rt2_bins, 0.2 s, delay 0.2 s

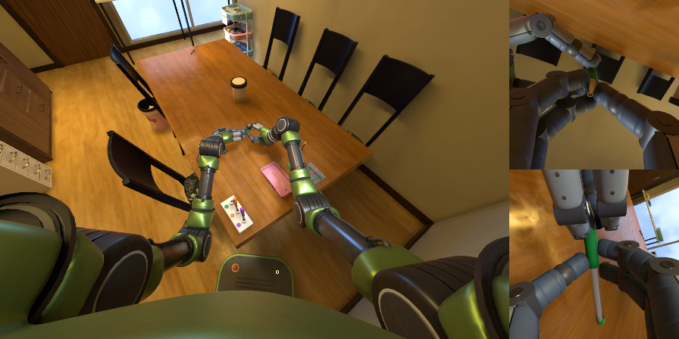R 730 92 122, 55 79 -29, 45 1 89, 5, tips 0 -12 145, 12 10 146, -12 10 146. L 709 126 138, 70 -63 -34, 58 78 -25, 0, tips 0 7 145, 12 -12 147, -12 -4 145. Base. Camera 104 7 741, 54 5 -84, 9 -100 0

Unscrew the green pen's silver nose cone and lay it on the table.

0 128 128 128 128 128 128 255 128 128 128 128 128 128 128 128 128 128 129 126 75 184 149 255 128 128 128 128 128 128 128 128 128 128 128 128
